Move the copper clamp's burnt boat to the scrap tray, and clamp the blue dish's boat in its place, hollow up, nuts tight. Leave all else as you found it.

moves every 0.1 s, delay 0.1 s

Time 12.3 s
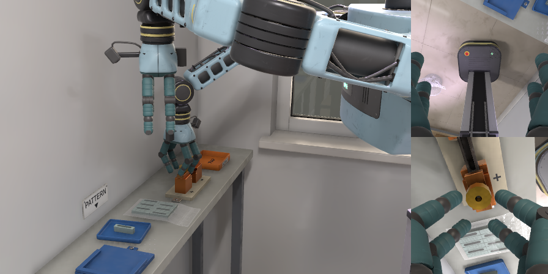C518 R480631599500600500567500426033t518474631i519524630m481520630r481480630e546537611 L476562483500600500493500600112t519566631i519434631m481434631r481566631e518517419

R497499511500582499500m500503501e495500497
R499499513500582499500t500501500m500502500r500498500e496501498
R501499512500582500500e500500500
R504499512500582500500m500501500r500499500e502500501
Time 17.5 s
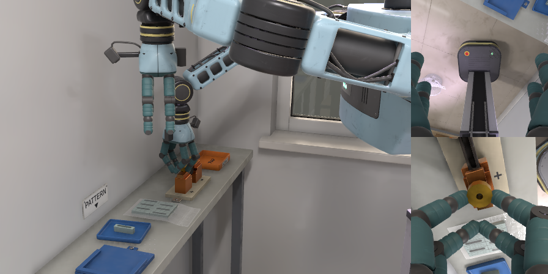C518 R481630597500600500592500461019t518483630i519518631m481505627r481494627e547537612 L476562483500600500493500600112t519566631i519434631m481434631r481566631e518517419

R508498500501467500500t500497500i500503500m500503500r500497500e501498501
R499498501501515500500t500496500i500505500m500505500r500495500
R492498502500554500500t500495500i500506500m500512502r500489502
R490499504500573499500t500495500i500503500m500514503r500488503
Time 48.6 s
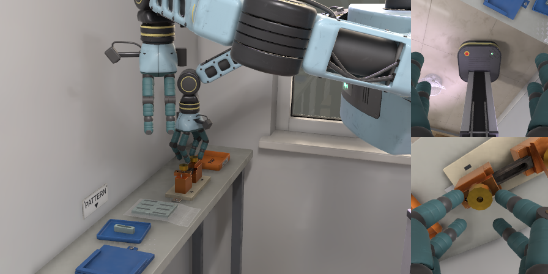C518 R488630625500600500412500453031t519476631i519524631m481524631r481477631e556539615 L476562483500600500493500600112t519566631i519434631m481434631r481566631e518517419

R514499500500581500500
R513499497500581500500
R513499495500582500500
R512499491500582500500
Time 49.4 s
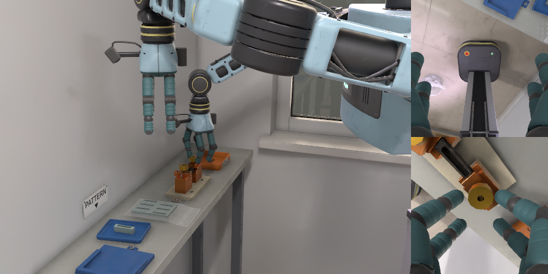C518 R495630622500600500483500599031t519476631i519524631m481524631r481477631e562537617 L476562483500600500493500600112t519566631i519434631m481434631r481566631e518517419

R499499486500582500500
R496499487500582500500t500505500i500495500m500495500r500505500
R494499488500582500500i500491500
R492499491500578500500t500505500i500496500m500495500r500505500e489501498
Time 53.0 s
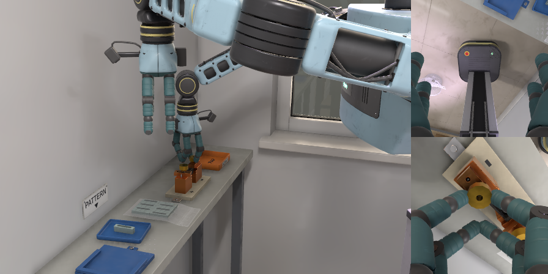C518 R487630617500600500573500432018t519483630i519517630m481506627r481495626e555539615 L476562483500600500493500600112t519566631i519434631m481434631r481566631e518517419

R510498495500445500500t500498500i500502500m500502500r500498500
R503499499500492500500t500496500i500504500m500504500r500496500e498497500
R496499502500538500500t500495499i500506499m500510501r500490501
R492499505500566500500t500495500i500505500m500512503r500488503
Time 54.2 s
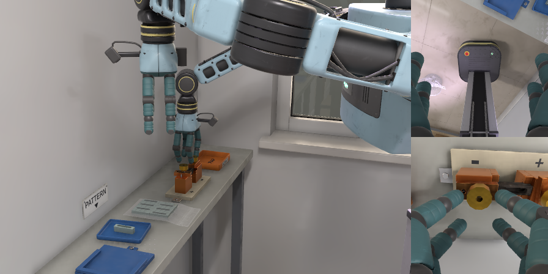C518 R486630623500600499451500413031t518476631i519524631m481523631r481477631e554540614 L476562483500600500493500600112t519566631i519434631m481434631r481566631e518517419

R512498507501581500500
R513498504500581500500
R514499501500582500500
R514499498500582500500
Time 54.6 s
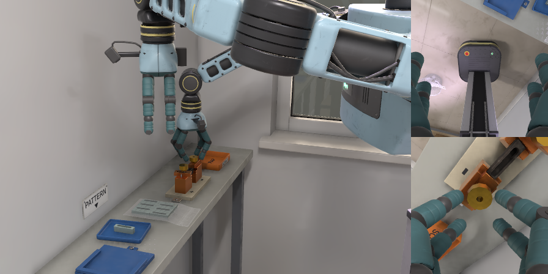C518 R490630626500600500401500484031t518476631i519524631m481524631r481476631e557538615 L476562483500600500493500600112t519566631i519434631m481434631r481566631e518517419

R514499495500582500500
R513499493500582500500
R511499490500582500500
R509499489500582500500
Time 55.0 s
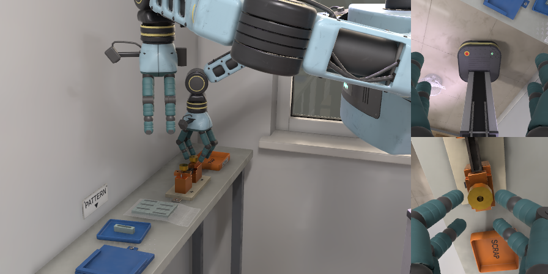C518 R493630624500600500426500567031t518476631i519524631m481524631r481476631e561537616 L476562483500600500493500600112t519566631i519434631m481434631r481566631e518517419

R506499487500582500500
R503499487500582500500
R501499486500582500500
R498499486500582500500
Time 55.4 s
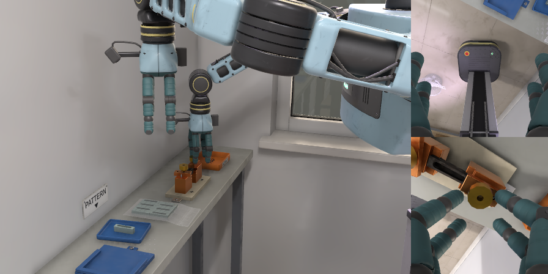C518 R495630621500600500506500600031t518476631i519524631m481524631r481476631e562537617 L476562483500600500493500600112t519566631i519434631m481434631r481566631e518517419

R495499487500582500500t500505500i500491500m500495500r500505500
R493499489500582500500
R492499492500568500500t500505500i500496500
R495499495500544500500i500501500m500495500r500505500
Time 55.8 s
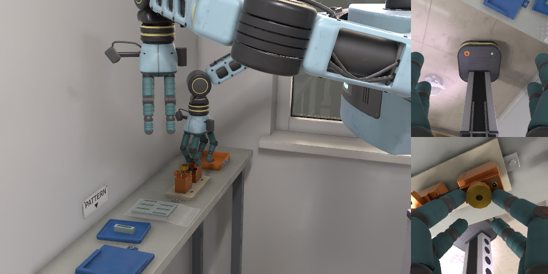C518 R493630617500600500586500551023t518480631i519519631m481519631r481480631e560538616 L476562483500600500493500600112t519566631i519434631m481434631r481566631e518517419

R498499497500522500500t500501500
Rt500502500i500498500m500499500r500501500
Rt500509497i500486496m500489496r500511496
Rt500517493i500475490m500479490r500521490
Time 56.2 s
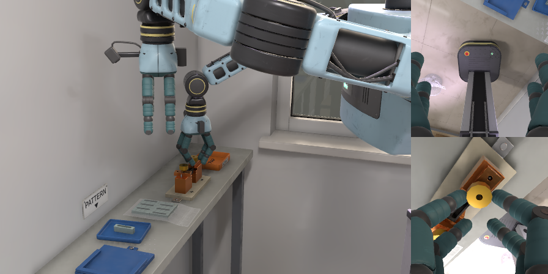C518 R492630616500600500594500533022t518481632i519519631m481516631r481484631e560538616 L476562483500600500493500600112t519566631i519434631m481434631r481566631e518517419

Rt500522490i500469484m500473485r500527485
R502498500501496500500m500481489r500519489
R505498502501475500500t500522490i500469483m500482490r500518490
R508498504500451501500
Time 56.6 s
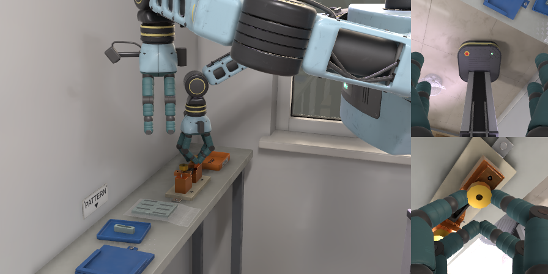C518 R492630616500600500594500535018t518483631i519517631m481505626r481495626e560538616 L476562483500600500493500600112t519566631i519434631m481434631r481566631e518517419

R510498507500431501500
R509498509500422501500
R507498511500419500500
R504498512500418500500
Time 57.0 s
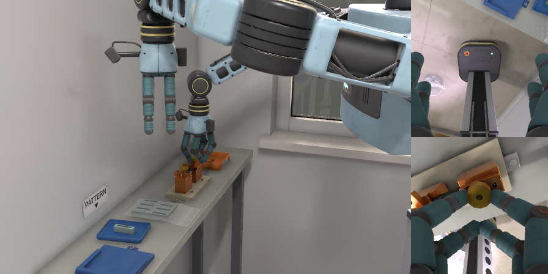C518 R495630618500600500548500588018t518483631i519517631m481505627r481495627e562538617 L476562483500600500493500600112t519566631i519434631m481434631r481566631e518517419

R501498512500418500500
R498498512500418501500
R495498511500418501500
R493498509500418501500
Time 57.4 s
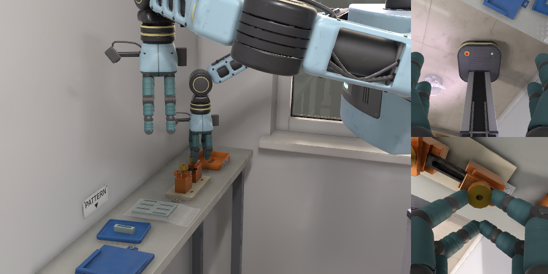C518 R495630623500600499462500593017t518483631i519517631m481505627r481495627e562538617 L476562483500600500493500600112t519566631i519434631m481434631r481566631e518517419

R491498507500418500500
R489498504500418500500
R488498501500418500500
R488498498500417501500e487504496
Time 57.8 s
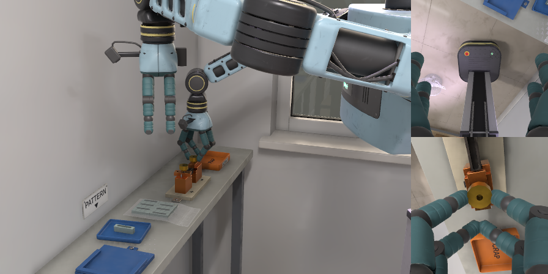C518 R492630626500600499404501529017t518483631i519517631m481505627r481495627e559539616 L476562483500600500493500600112t519566631i519434631m481434631r481566631e518517419

R488498495500417501500e486501496
R489498492500417500500
R491498490500418500500
R493498488500418500500
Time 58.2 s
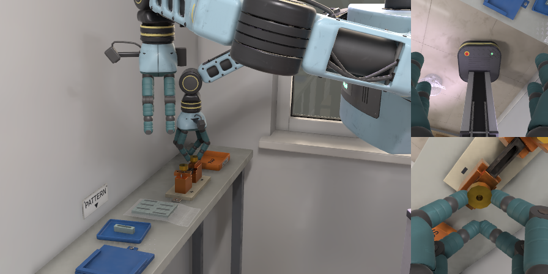C518 R487630625500600499418500443017t518483631i519517631m481505627r481495627e555540615 L476562483500600500493500600112t519566631i519434631m481434631r481566631e518517419

R496498486500418500500
R499498485500418500500
R502498485500418500500
R505498485500418500500
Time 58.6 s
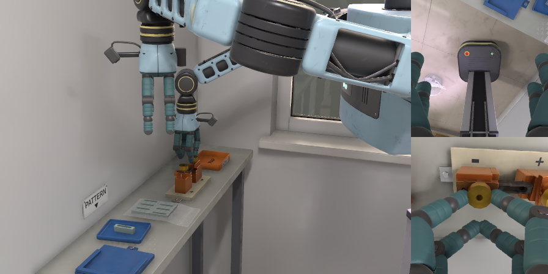C518 R485630621500600500504500400017t518483631i519517631m481505627r481495627e554540614 L476562483500600500493500600112t519566631i519434631m481434631r481566631e518517419

R508498486501418500500
R511498488500418500500t500516493i500475488m500486492r500514492
R513498490500418500500t500506498i500491497m500495498r500505498
R513498493500426500500t500499500i500501500m500501500r500499500
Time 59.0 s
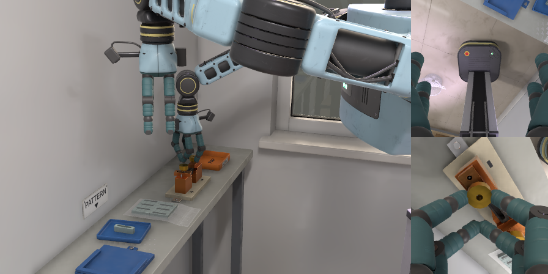C518 R487630617500600500574500432018t518483631i519517631m481505627r481495627e556540615 L476562483500600500493500600112t519566631i519434631m481434631r481566631e518517419

R507498497500467500500t500497500i500503500m500503500r500497500
R500498501500515500500t500496500i500505500m500505500r500495500
R494499503500555500500t500494500i500507500m500512502r500488502e490502497
R491499506500574500500t500495500i500504500m500513503r500487503e488502496
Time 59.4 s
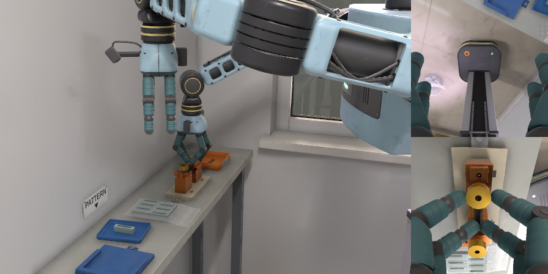C518 R488630617500600500586500449029t518477631i519522631m481511628r481488628e557540615 L476562483500600500493500600112t519566631i519434631m481434631r481566631e518517419

R492499508501580500500t500498500m500511503r500489503e488502496
R494499511501581500500t500501500m500507502r500493502e491501497
R498499511500581500500m500504501r500496501
R500498512500582500500m500503501
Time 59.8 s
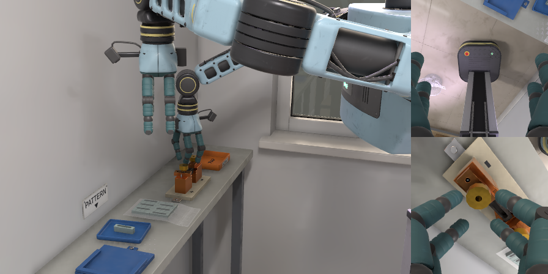C518 R486630620501600500516500401032t518476631i519524631m481522631r481478631e554540614 L476562483500600500493500600112t519566631i519434631m481434631r481566631e518517419

R503498512500582500500
R506499511500582500500r500499500
R509499510500582500500
R511499508500582500500
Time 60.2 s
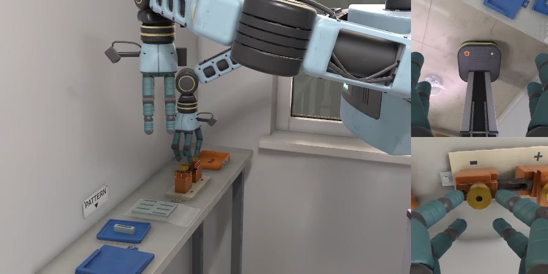C518 R487630624501600499433500426032t518476631i519524631m481524631r481477631e555540615 L476562483500600500493500600112t519566631i519434631m481434631r481566631e518517419

R513499505500582500500
R514499503500581500500
R514499500500581500500
R514499497500582500500
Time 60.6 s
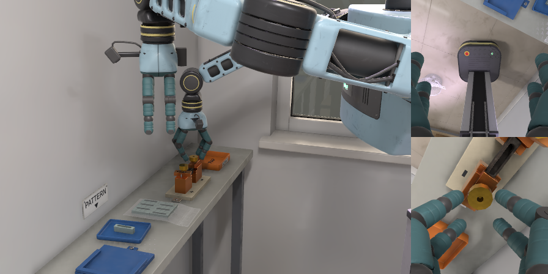C518 R491630625500600499400500505031t518476631i519524631m481524631r481476631e559539616 L476562483500600500493500600112t519566631i519434631m481434631r481566631e518517419

R513499494500582500500
R512499491500582500500
R510499490500582500500
R507499488500582500500
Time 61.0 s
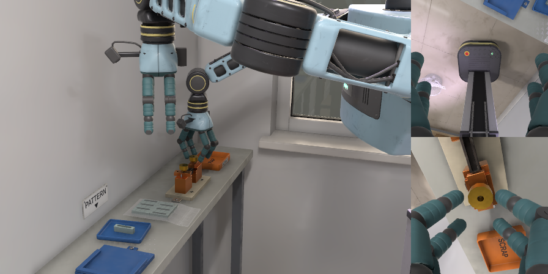C518 R494630624500600500433500574031t518476631i519524631m481524631r481476631e562538617 L476562483500600500493500600112t519566631i519434631m481434631r481566631e518517419

R505499487500582500500
R502499486500582500500
R499498486500582500500
R497499487500582500500t500505500i500495500m500494500r500505500
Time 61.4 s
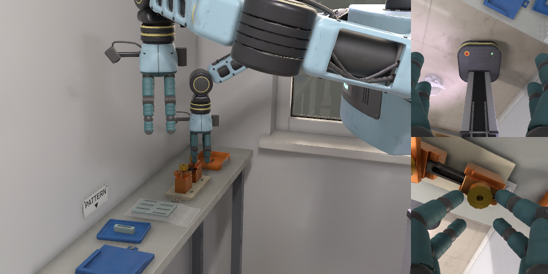C518 R495630620499600500516500599031t518476631i519524631m481524631r481476631e563538617 L476562483500600500493500600112t519566631i519434631m481434631r481566631e518517419

R494499488500582500500r500509500
R492499490500578500500t500505500i500495500r500504500e489502498
R494499493500557500500t500505500i500495500m500494500r500504500e490500499
R496499496500533500500t501500500i500495500r500503500
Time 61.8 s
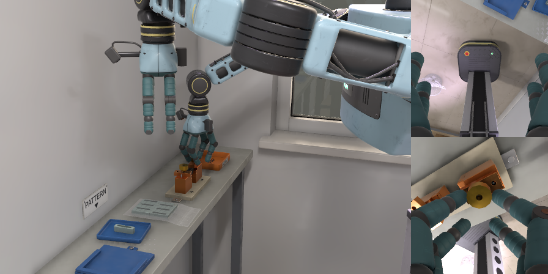C518 R492630616500600500589500545022t518481631i519519631m481518631r481482631e560538616 L476562483500600500493500600112t519566631i519434631m481434631r481566631e518517419

Rt500504499i500494498m500494498r500505499
Rt500512495i500482492m500484492r500516493
Rt500520491i500472486m500475486r500525487
Rt500521490i500470484m500476486r500524486
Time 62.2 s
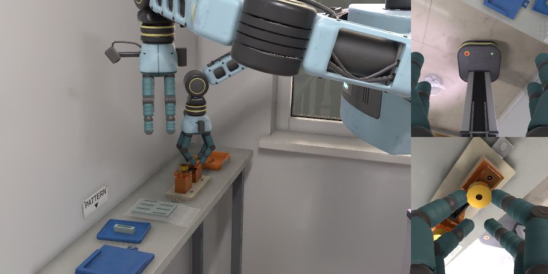C518 R492630616500600500594500534019t518482631i519517631m481507627r481492628e560538616 L476562483500600500493500600112t519566631i519434631m481434631r481566631e518517419

R503498500500487500500t500521490i500469483m500481489r500519489
R507498503500463500500t500521491
R509498506500440501500t500520491
R510498508500426501500
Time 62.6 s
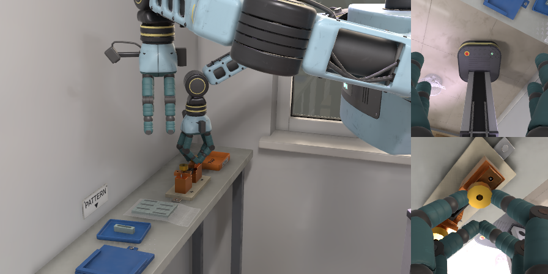C518 R493630617500600500585500552017t518483630i519517631m481505626r481494627e561538616 L476562483500600500493500600112t519566631i519434631m481434631r481566631e518517419

R508498510500420501500
R506498512500418500500
R503498512500418500500
R499498512500418500500
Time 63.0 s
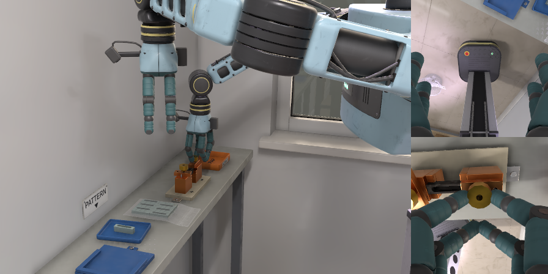C518 R495630620500600500516500599017t518483630i519517631m481505626r481494627e562537617 L476562483500600500493500600112t519566631i519434631m481434631r481566631e518517419

R497498511500418501500
R494498510500418501500
R492498508500418501500
R490498506500418500500
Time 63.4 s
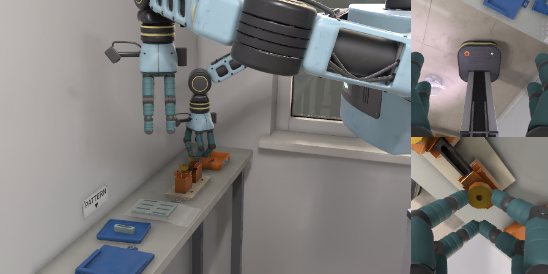C518 R494630625500600499426500567017t518483630i519517631m481505626r481494627e561538616 L476562483500600500493500600112t519566631i519434631m481434631r481566631e518517419

R488498503500418500500
R488498500500418500500
R488498496500418500500e486501496
R489498494500418500500
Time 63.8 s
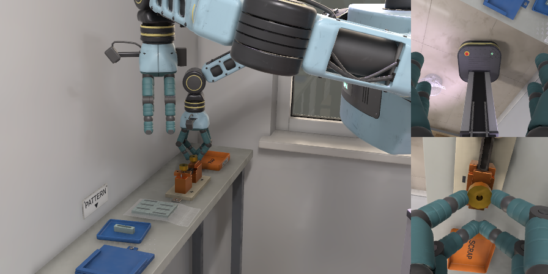C518 R490630626500600499401500484017t518483630i519517631m481505626r481494627e557540615 L476562483500600500493500600112t519566631i519434631m481434631r481566631e518517419

R490497491500417500500
R492497489500417500500
R495497487500418500500
R497498485500418500500
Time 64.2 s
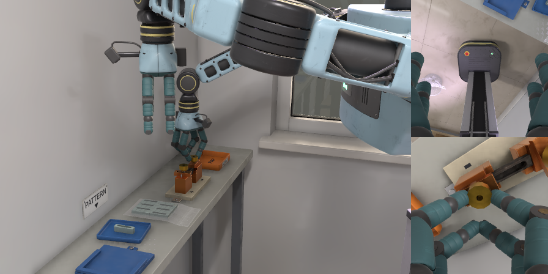C518 R486630624501600500442500419017t518483630i519517631m481505626r481494627e554540614 L476562483500600500493500600112t519566631i519434631m481434631r481566631e518517419

R500498485500418500500
R503498485500418500500
R506497486500418500500
R509497487500418500500
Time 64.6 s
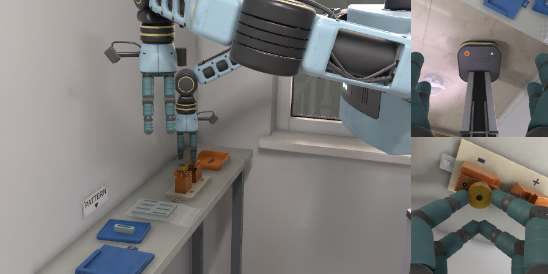C518 R485630620501600500527500404017t518483630i519517631m481505626r481494627e555540614 L476562483500600500493500600112t519566631i519434631m481434631r481566631e518517419

R512498489500418500500t500510496i500483493m500491495r500510495
R513498491500418500500t500499500i500499500m500501500r500500499
R510498495500445500500t500498500i500502500m500502500r500498500
R503498499500492500500t500497500i500504500m500504500r500496500
